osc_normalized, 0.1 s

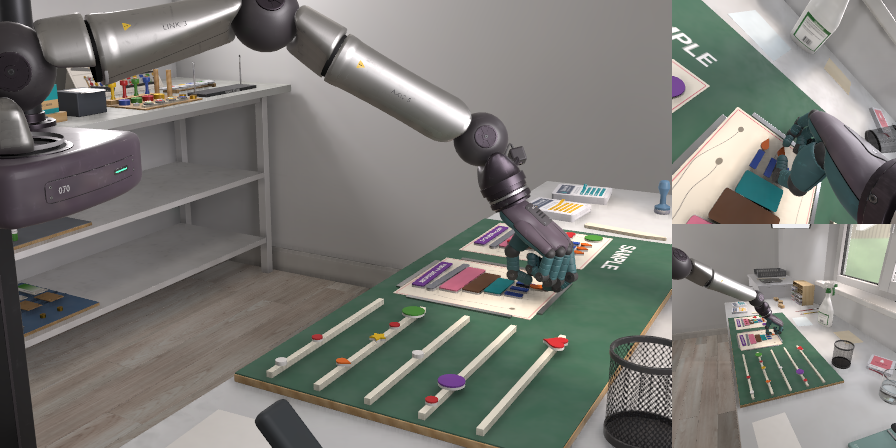R 695 322 771, -12 2 -99, 98 -12 -12, 6, tips 17 30 106, 18 60 108, 6 43 70, -10 41 62, -21 40 57. Camera 871 -883 1216, -36 89 -28, 93 37 -1

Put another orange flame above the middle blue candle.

[0.000, 0.000, 0.000, 0.000, 0.000, 0.000, 0.90, 0.000, 0.000, 0.000, 0.000, 0.000, 0.000, 0.000, 0.000, 0.000, 0.000, 0.000, 0.000, 0.000, 0.000, 0.000]
